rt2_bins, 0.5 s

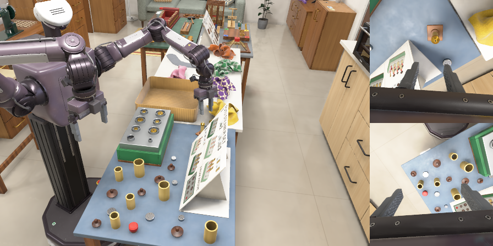R 401 -188 355, 0 0 -100, 0 100 0, 110. L 559 380 169, 14 -7 -99, 40 92 -1, 46. Base. Camera 1042 -714 937, -39 71 -58, 87 50 3

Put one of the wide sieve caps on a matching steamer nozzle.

0 128 128 128 128 128 128 0 186 143 62 122 116 92 148 128 128 128
